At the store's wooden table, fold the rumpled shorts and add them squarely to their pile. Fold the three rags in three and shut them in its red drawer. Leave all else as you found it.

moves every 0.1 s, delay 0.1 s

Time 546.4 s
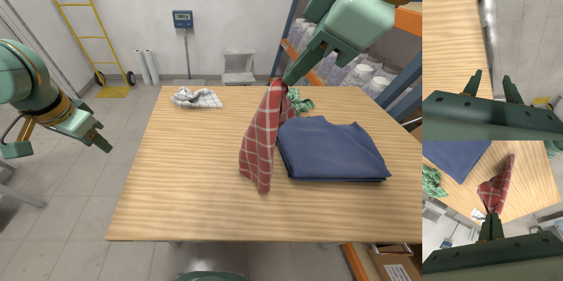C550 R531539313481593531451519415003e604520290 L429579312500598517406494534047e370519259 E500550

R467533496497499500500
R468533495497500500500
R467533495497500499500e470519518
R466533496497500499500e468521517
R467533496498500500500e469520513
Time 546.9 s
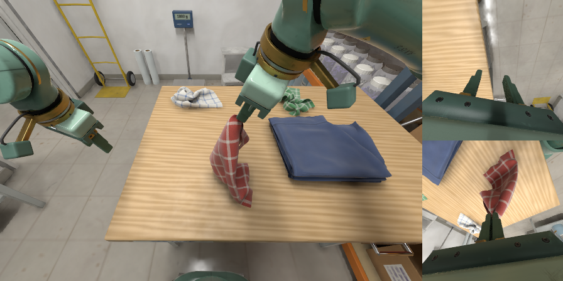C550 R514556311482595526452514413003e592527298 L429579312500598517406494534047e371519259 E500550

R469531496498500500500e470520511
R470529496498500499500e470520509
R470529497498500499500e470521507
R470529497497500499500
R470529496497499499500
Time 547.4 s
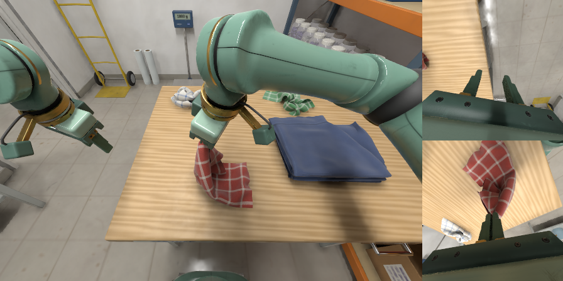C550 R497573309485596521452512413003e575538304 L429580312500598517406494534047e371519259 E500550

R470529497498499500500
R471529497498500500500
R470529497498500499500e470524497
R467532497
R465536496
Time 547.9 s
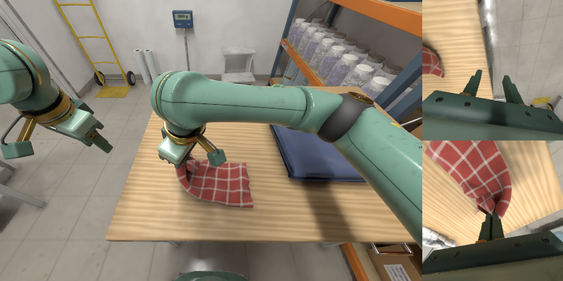C550 R481590308487598516453508412002e559550304 L429580312500598517406494534047e371519259 E500550

R464537496
R466535496
R479521497
R493506499
hold
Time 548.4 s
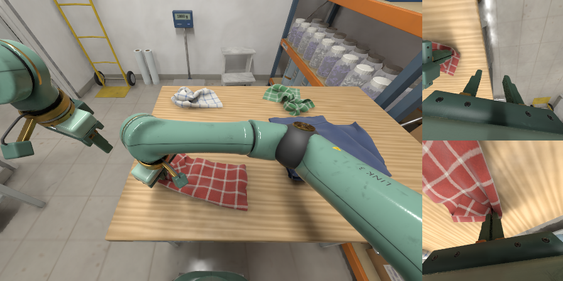C550 R463607305487598516453508412003e543562299 L429580312500598517406494534047e371519259 E500550

hold
hold
hold
R501498497501499501500 L508501505500507499500
R501497494502498502500 L516502511499514499500
R501496493503497503500 L519503514499516499500
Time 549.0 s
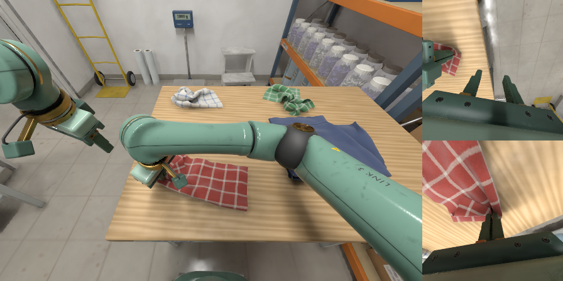C550 R463607305486598517454508412003e543562299 L430580313501598517408495538047e371520261 E500550

R501495493503497503500 L518503514500517499500
R501495493503497502500 L517502513500517498500
R501496493503497502500 L517503513499516498500
R501496493502497502500e503505499 L518503513499516499500
R501496492502497502500 L518503513500516499500
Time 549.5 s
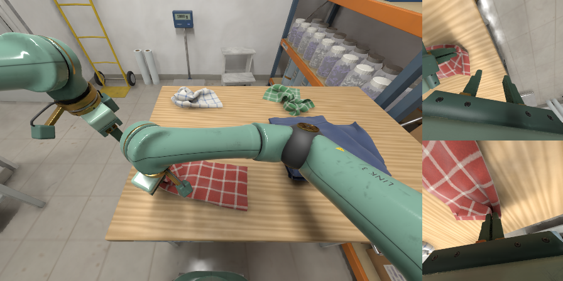C550 R464605301480596522459512410002e546564299 L441582321509599513426498568047e379520273 E500550

R501495492503496502500 L518502513500516498500
R500495493503496502500 L518503512500516498500
R501497494503497503500 L521507507500516499500
R501499493503497503500 L525511502500516499500
R501499493503497503500 L527513500501515498500
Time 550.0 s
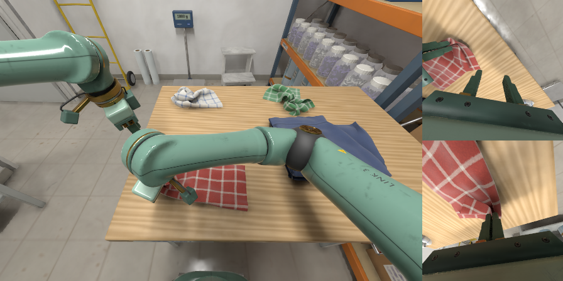C550 R464603298475594525463514408002e548564299 L450584327514599509448500585047e385522280 E500550

R501499493503497503500 L527512499501515498500
R502499493503496503500 L527512499501515498500
R502499493503496503500 L527513500501515498500
R501499493504497503500 L527513500501515498500
R501499493503497503500 L525511499500514498500e517507513
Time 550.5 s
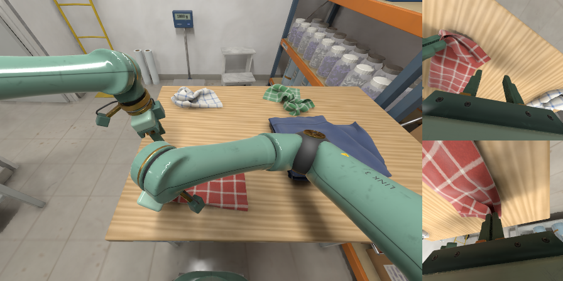C550 R465602294467590529469518407002e551568298 L467592327519598504478500598047e395528290 E500550

R501499496502498502500 L515506499500509499500
hold
R499500499
hold
hold
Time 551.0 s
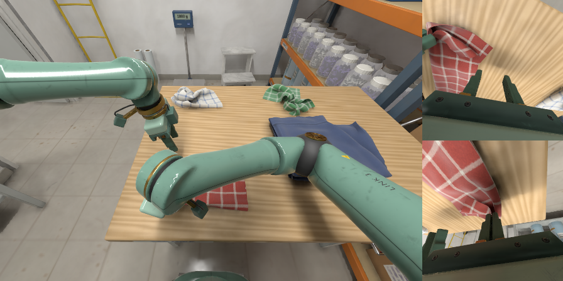C550 R465602292464588530471520406002e552568298 L472595327521598502489500599047e398529292 E500550

hold
hold
R500507504
R501514507500500500518
R501510505
R500502501500500500538
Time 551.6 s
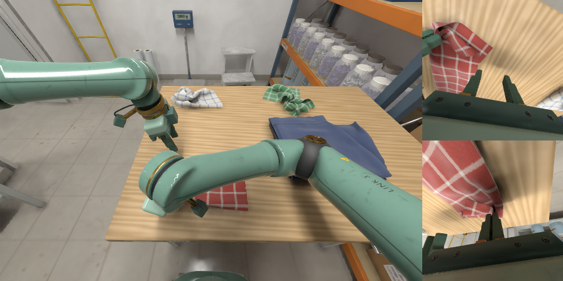C550 R465605294464588530471520406002e553571297 L472595327521598502489500599047e398529292 E500550

hold
R501496498500501500500 L500499500500501500500
R506486494497505499500 L499495504501506502500
R510476490495508497503 L498489509502512504500
R512471488494510496500 L498487511502514504500
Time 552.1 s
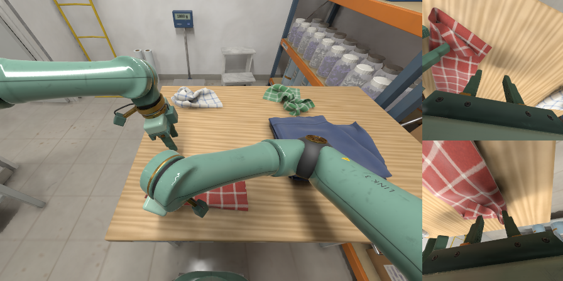C550 R466603293466589530468518407040e553569298 L472594328520598502493500600047e398528293 E500550

R515472489494511496500 L499488510502515504500
R524478492494511497500 L507491506502515504500
R533484495494511497500e522476508 L517495501501515503500
R538488496494512497500e526479506 L522497500501515502500
R539489497495512497500e528478504 L522498500502514502500
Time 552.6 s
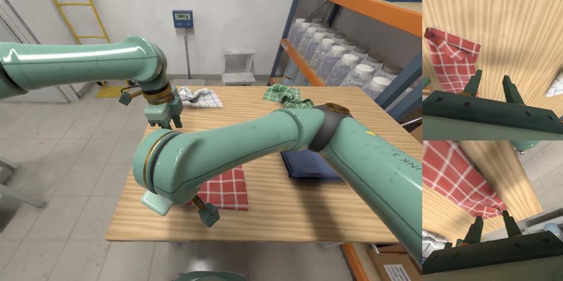C550 R478591289476594525451511414043e556553303 L475589332513599500521497598047e405526296 E500550

R538488497495511497500e530477502 L522497499502514502500
R538488496494511497500e530477500 L522497499502515501500
R538488496494511497500e531478498 L522497499501515501500
R538488496494511497500e532479496 L521498499501514502500
R538488496494512497500e532480493 L521497500502514502500
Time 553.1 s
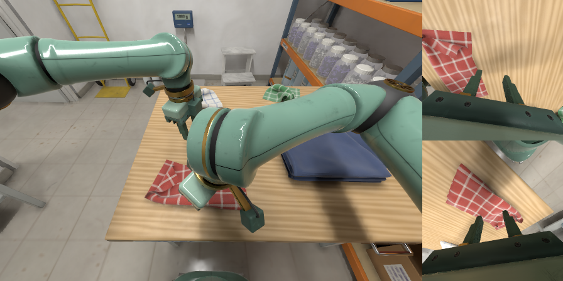C550 R498585287485597520434505425043e573541304 L487588332509600499548496588047e417527301 E500550

R539489496495512497500e533482490 L522497499502515501500
R542492497495511497500e540487486 L527500493501516501500
R546495498494511497500e546493482 L531503486501517502500
R548497499494512497500 L533504484501517502500
R547497498494512497500 L534503484501516502500
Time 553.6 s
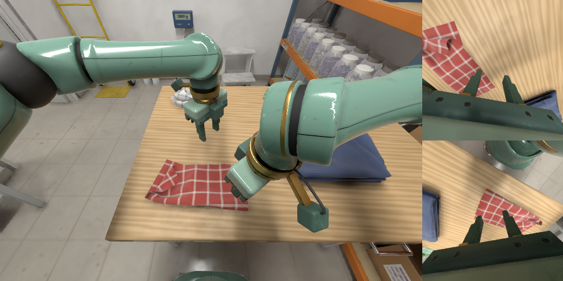C550 R521580286493599512419502441043e594534297 L501588329505600499572497569047e430528304 E500550

R547496499494511497500 L534503484501516502500
R547496500494511497500 L533504484501517502500
R547497500494512497500e540502462 L533504484501517502500
R544497498495511498500 L530503485501516502500
R528498497497507498500 L519502490500510501500
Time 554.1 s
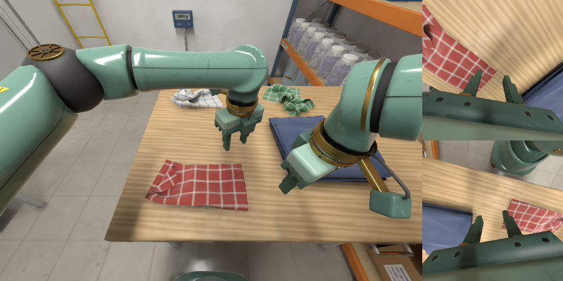C550 R546578286499600502408500460043e619532279 L519590321501600500590500543047e449530304 E500550

hold
hold
hold
hold
hold
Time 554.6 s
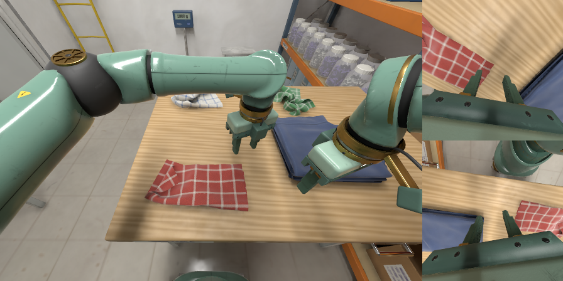C550 R553578285500600500406500466043e624532273 L524591318500600499594501534047e454531304 E500550

R499501501500492500500 L498507499500506499497
R499502503500484500500 L497516498500513499500
R498502505500482500500 L496519497500515500500
R498501506501482500500 L496518497501515500497
R498501505501482500500 L496518497501515500500
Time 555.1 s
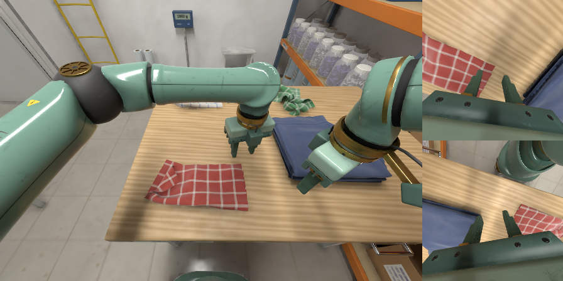C550 R553579287500600500416500446043e623535274 L523597318500600500599500517041e452538304 E500550

R498501504500482500500 L497518497500514500500
R499501504500482500500 L498518498500508500500
R500500503500482500500 L499519499
R500499502500482500500 L500519499
R500500502500482500500 L500517499500500500491
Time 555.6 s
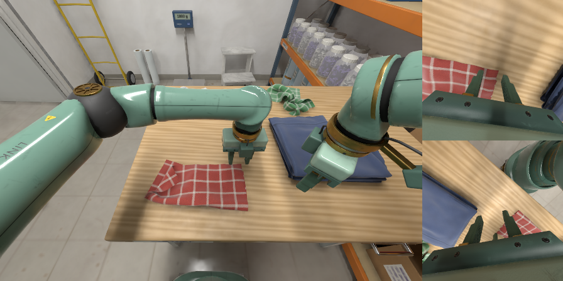C550 R552579289500600500437500422043e622537275 L522607317500600500600500501041e451545304 E500550

R500500502500483500500 L500510499
R500499502500483500500 L500503500500500500491
R500500501500482500500
R500500501500482500500e498509502 L500501499500500500492
R499500502501482500500
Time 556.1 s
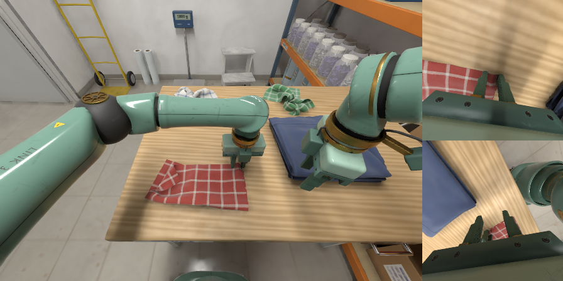C550 R552579290500600500467500405043e621540276 L522611317500600500600500501023e451548304 E500550

R499500502501482500500 L500501500500500500494
R500499502500482500500
R500499502500482500500 L500501499500500500495
R500500502500482500500
R500500502500483500500
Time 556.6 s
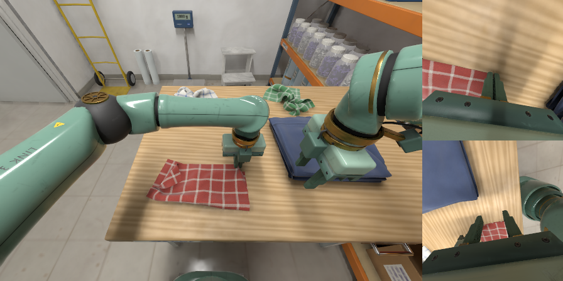C550 R552579292500600500502500400043e620543277 L522611317500600500600500500003e452548304 E500550

R500500502500482500500
R500499501500483500500e500499500
R500499500501490500500
hold
R500500499
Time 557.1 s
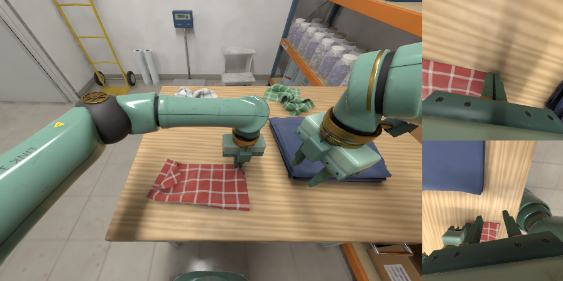C550 R552579293500600500532500405043e620544277 L522611317500600500600500500003e452548304 E500550

hold
R500500500500499500500 L499499499
R501499501500492500500 L498490496500497500500
R502499502500485500500 L497478494500495500500
R503499502500483499500 L496471492500495500500
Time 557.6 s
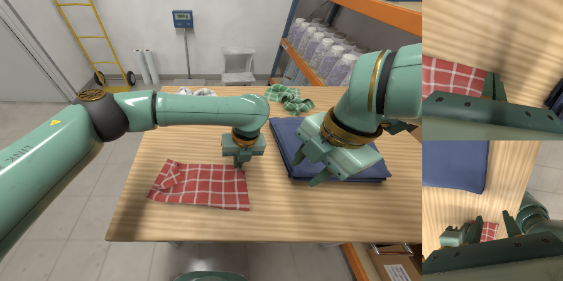C550 R552579293499600500539500408043e620545277 L521608316500600500600500503003e451547304 E500550

R502500502500482499500e500498500 L495472491500494500500
R497502504500482500500 L489476486499490498500
R493505506500482500500 L482480480499486497500
R490505507500482500500e491506509 L479482477499485497500
R490505507500482500500e492503508 L478483477498485497500
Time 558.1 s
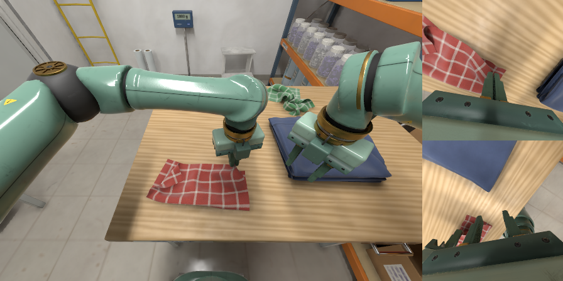C550 R551581295500600500568500427043e619547278 L515595308503600501598497522003e443536305 E500550

R491505507500482500500e491505508 L478482477498485497500
R489505507501482500500e490508509 L479483477499485497500
R484507508501482500500e486508512 L479489483499486497500
R480509510500482500500e482507515 L478494491498488497500
R478509511500483500500 L478497494497488497500e474495494
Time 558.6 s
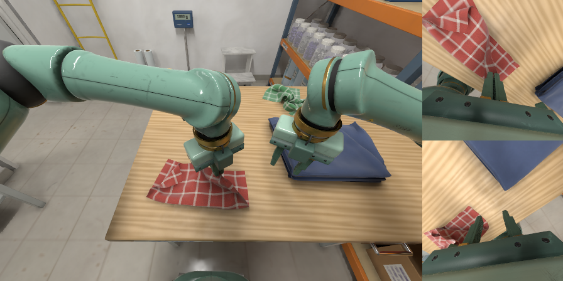C550 R544585300500600500589500455043e612550284 L503588298510599501588491547003e427527304 E500550

R477509511501483500497 L479497494498488497500
R477509510501482501500e479511512 L479497494499489498500
R477509510500482501500e480508511 L479497494498489498500
R478509510500482500500 L479497494498489498500
R479509510501483500500 L480497494498490498500
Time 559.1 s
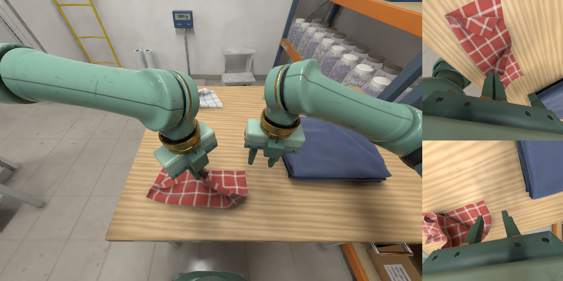C550 R530590307500600499600500491040e598556293 L490586294516599500573488567003e410525298 E500550

R487505506501490501500 L488498496499494498500
R496501501
hold
hold
hold
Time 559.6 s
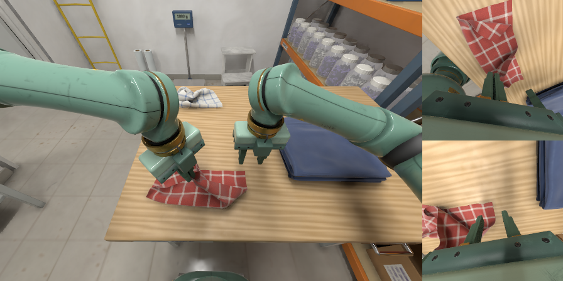C550 R527592308500600500600500500040e595558294 L487586293518598500570488571003e405525296 E500550

L499499499500499500500
hold
L500500500
hold
hold
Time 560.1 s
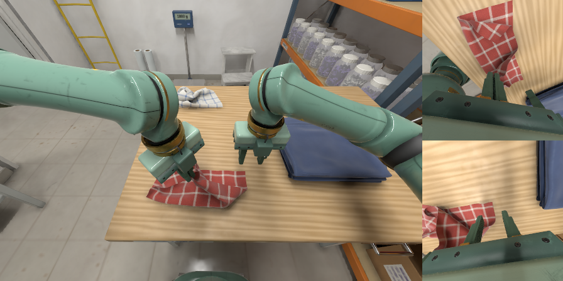C550 R527592308500600500600500500040e595558294 L487586293518598500569488571003e406525296 E500550

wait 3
R497512501
R495524502
R494528502
R494526501
R496522500
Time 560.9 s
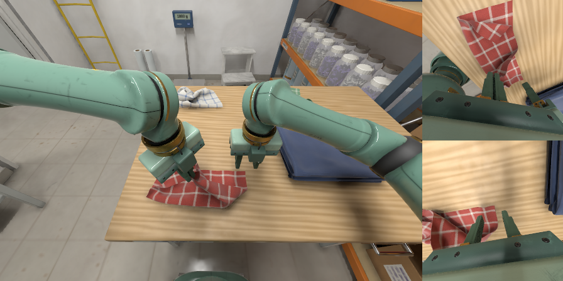C550 R525602309500600500600500500040e592568291 L487586293518598500569488571003e406525296 E500550

R499518500e496519492
R500516500e497518491
R500515500
R500509499
hold
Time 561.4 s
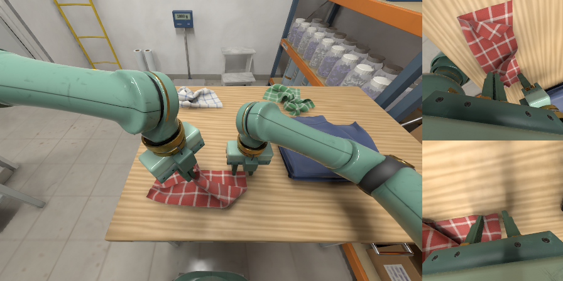C550 R524611310500600500600500500040e591576288 L487586293518598500569488571003e406525296 E500550

hold
R500500500500500499491
hold
hold
hold
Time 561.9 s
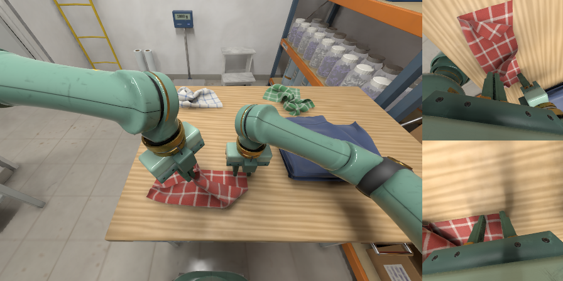C550 R524612310500600500600500500031e590576288 L487586293518598500569488571003e406525296 E500550

R500500499500500500491
hold
R500500499500500500492
hold
R500500500500500500497
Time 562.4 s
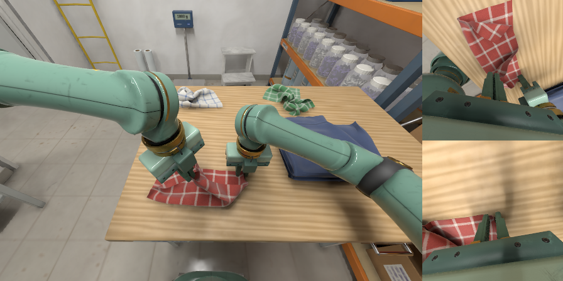C550 R524612309500600500600500500015e590576288 L487586293518598500569488571003e406525296 E500550

hold
hold
R500500500500500500497
hold
R500500499500500500497
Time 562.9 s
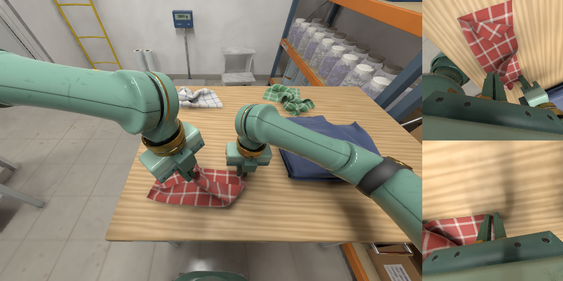C550 R524612310500600500600500500008e590576288 L487586293518598500569488571003e406525296 E500550

hold
R501500499500500500506
hold
R500500500
R500500500500500500495
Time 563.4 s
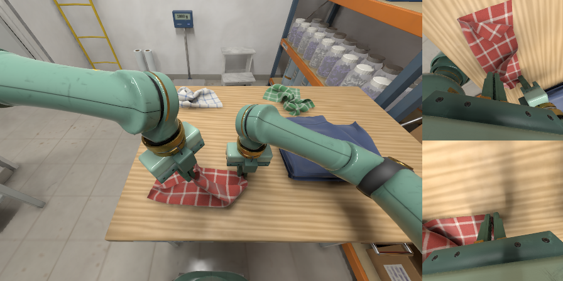C550 R524612309500600500600500500007e591576288 L487586293518598500569488571003e406525296 E500550

hold
hold
hold
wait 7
R500481501500507500500 L496493504500497501500
R500461502500514500500 L493487509499494502500
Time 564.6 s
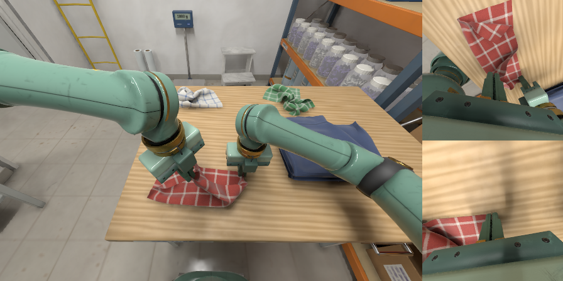C550 R524612309500600500600500500002e591576288 L487586293518598500569488571003e406525296 E500550

R500453503500517500500 L491485511498492503500
R501455504500517500500e503458515 L491485511499492503500
R501461508501517501500e502465510 L491483515501491502500
R501467512503517501500e502470507 L490481519503491501500
R501469514504517501500e501472505 L490479521503490501500
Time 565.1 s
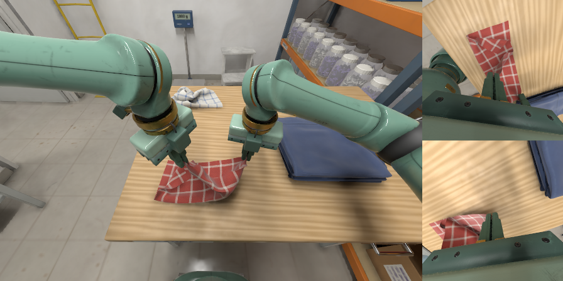C550 R525590312499600501596501471002e593555296 L483578300513599501559491580003e403518293 E500550

R501470514504517502500 L490479521504490501500
R501470514505517502500 L490479520504491501500
R501470514505517501500 L490480521504491501500
R501471514504517501500 L490480521504490501500
R501471514504517502500 L490479521504490501500
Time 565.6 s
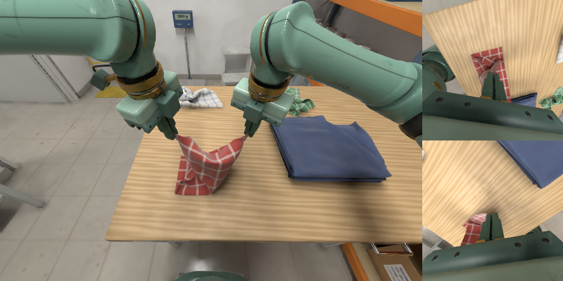C550 R525573320499599510581507442002e593539298 L477567312511599510544486589003e401511290 E500550

R502470514505517502500 L490479520504491501500
R502470516505516502500 L490479522504491501500
R501473523505516503500e493484501 L491479529505491501500
R500475531506517504500e490491503 L493479536506491500500
R500476536507517505500e490492503 L494479540507492500500
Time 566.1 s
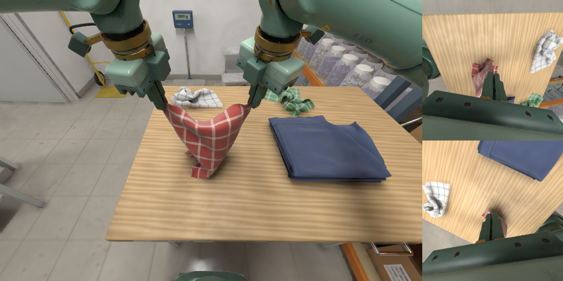C550 R526557330499598519558516420002e592526298 L472555325507598519527480594003e401505287 E500550

R500476536508516505500 L494479540507492500500
R499476535508516505500 L494478540507492499500
R499476535508516505500 L494478540508492499500
R500476536508516505500 L494478540508492499500
R500476536508517506500 L494478540508492500500
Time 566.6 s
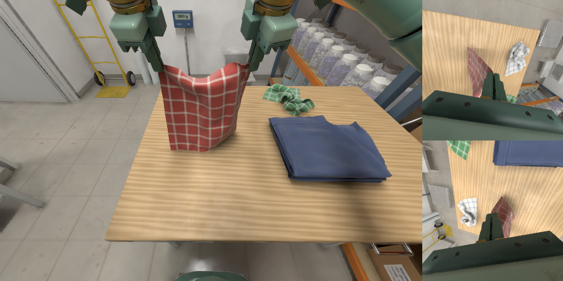C550 R526544350498595531529530409002e584521299 L468543348504595531512469594003e408503290 E500550

R500476535508517506500 L494479540507492500500
R501477533507515505500 L494480537507492499500
R500486520505509503500 L496488522
R500495506 L499496507
hold
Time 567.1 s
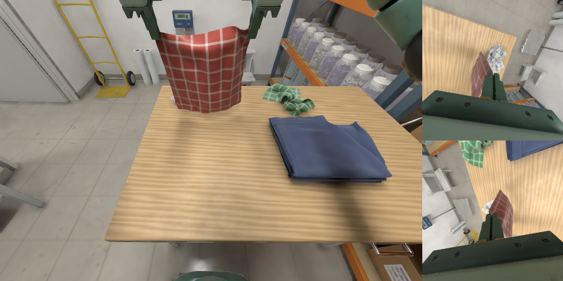C550 R526533367500591542501542409002e574516301 L465533367500591541500459591003e417502293 E500550

L501499499501500500500
hold
hold
hold
hold
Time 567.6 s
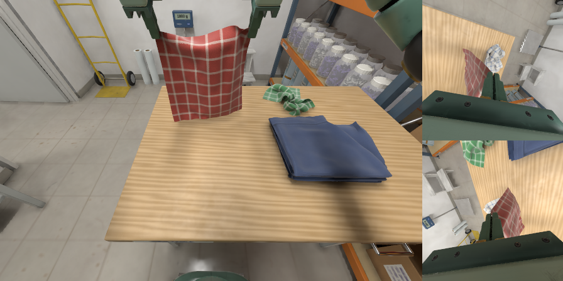C550 R526533367500591543501543409002e575516301 L465533367500591542500458591003e417502293 E500550

hold
hold
hold
hold
hold
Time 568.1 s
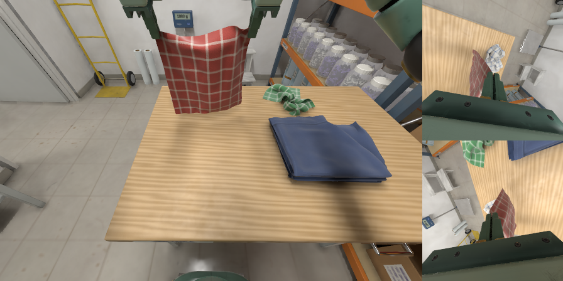C550 R526533367500591542501542409002e575516301 L465533367500591542500458591003e417502293 E500550

hold
hold
hold
hold
hold
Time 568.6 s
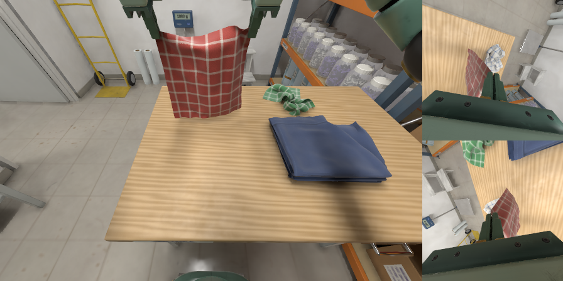C550 R526533367500591542501542409002e575516301 L465533367500591542500458591003e417502293 E500550

hold
hold
hold
hold
hold
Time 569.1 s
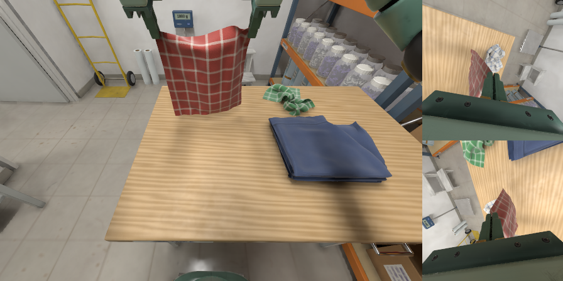C550 R526533367500591542501542409002e575516301 L465533367500591542500458591003e417502293 E500550

hold
hold
hold
hold
hold
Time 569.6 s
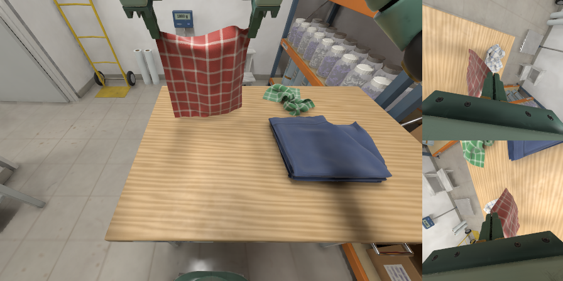C550 R526533367500591542501542409002e575516301 L465533367500591542500458591003e417502293 E500550

hold
hold
hold
hold
hold
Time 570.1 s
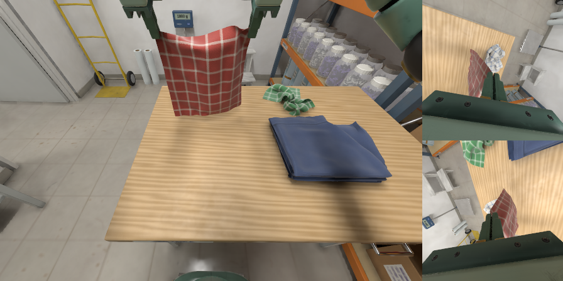C550 R526533367500591542501542409002e575516301 L465533367500591542500458591003e417502293 E500550

hold
hold
hold
hold
R501509502 L499509501
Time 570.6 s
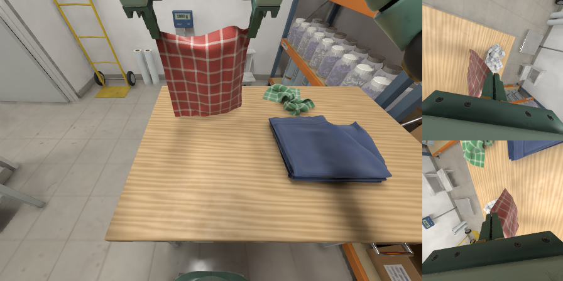C550 R526533367500591542501542409002e575516301 L465533367500591542500458591003e417502293 E500550

R502518505 L498519504
R503522506 L496523506
R503522502 L497522503e494507501
R502523488 L498522488e487503497
R501524474 L499524473e478504493
